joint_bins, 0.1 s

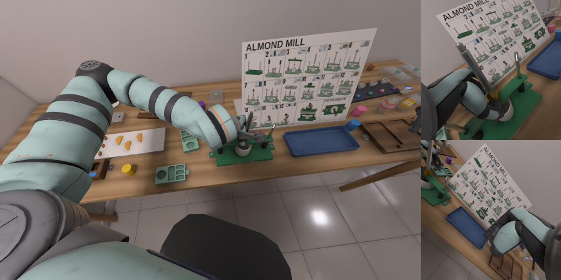R joints 103 109 -74 128 120 -69 42, 442 -298 231, -2 -1 -100, 92 39 -2, 0, tips 18 37 68, 14 41 104, 5 37 62. L joints 91 49 -78 133 72 -98 154, 440 10 93, 5 -38 -92, -99 -13 0, 19, tips 14 -17 90, 14 -61 92, 6 -37 63. Torso joints 184. Base. Head 17 46. Camera 172 22 469, 51 21 -84, 29 -96 -6

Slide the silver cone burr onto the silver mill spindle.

128 128 128 128 128 128 128 0 128 128 128 128 128 128 128 128 128 131 134 131 131 134 129 126 62 128 128 128 128 128 128 128 128 128 128 128 128 128 128 128
